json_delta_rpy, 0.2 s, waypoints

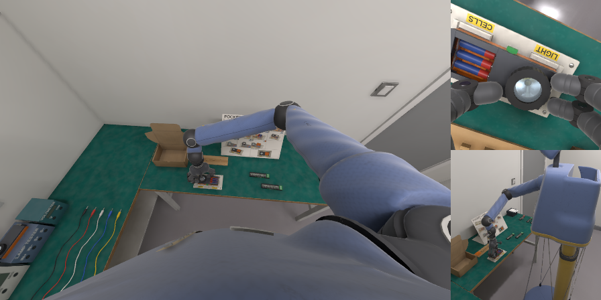R 538 102 44, -1 -1 -100, -18 98 -1, 50, tips 0 -37 160, 15 36 161, -15 35 161. Base. Head -5 55. Camera 129 -9 935, 57 -5 -82, -9 -100 0

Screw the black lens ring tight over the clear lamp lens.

{"arm": {"position": {"x": 0.7, "y": 0.6, "z": 0.0}, "rotation": {"roll": 0.1, "pitch": 0.0, "yaw": 24.2}, "thumb": {"thumb_x": 0.0, "thumb_y": -0.2, "thumb_z": -0.4}, "index": {"index_x": 0.0, "index_y": 0.1, "index_z": -0.1}, "middle": {"middle_x": 0.0, "middle_y": 0.6, "middle_z": 0.5}}}
